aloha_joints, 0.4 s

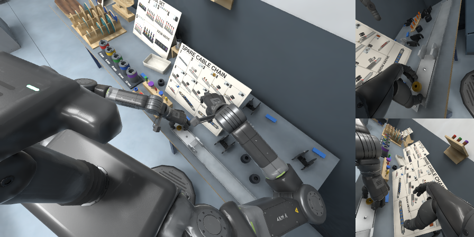R joints 52 45 -55 129 47 -70 32, 410 -79 208, 14 11 -98, 76 63 17, 76, tips 15 1 124, 24 92 126, 7 92 125, -10 41 66, -22 39 60. L joints 51 39 -83 113 47 -49 14, 353 29 28, 0 0 -100, -44 90 0, 41, tips 15 -19 124, 24 -76 125, 6 -74 125, -10 -40 65, -22 -40 58. Torso joints 396. Base. Camera 48 -164 817, 39 25 -88, 49 -87 -3
[0.891, 0.682, -1.455, 1.976, 0.815, -0.847, 0.240, 0.43, 0.015, -0.019, 0.124, 0.024, -0.076, 0.125, 0.006, -0.074, 0.125, -0.010, -0.040, 0.065, -0.022, -0.040, 0.058, 0.904, 0.790, -0.966, 2.247, 0.825, -1.216, 0.565, 0.79, 0.015, 0.001, 0.124, 0.024, 0.092, 0.126, 0.007, 0.092, 0.125, -0.010, 0.041, 0.066, -0.022, 0.039, 0.060, 0.396, 0.000, 0.000, 0.000]

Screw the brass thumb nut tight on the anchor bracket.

[0.766, 0.651, -1.364, 2.045, 0.525, -1.020, 0.603, 0.42, 0.015, -0.019, 0.124, 0.024, -0.075, 0.125, 0.007, -0.075, 0.126, -0.010, -0.040, 0.065, -0.021, -0.039, 0.060, 0.904, 0.790, -0.966, 2.246, 0.826, -1.216, 0.565, 0.80, 0.015, 0.001, 0.124, 0.024, 0.092, 0.126, 0.007, 0.092, 0.125, -0.010, 0.041, 0.066, -0.021, 0.039, 0.060, 0.396, 0.000, 0.000, 0.000]
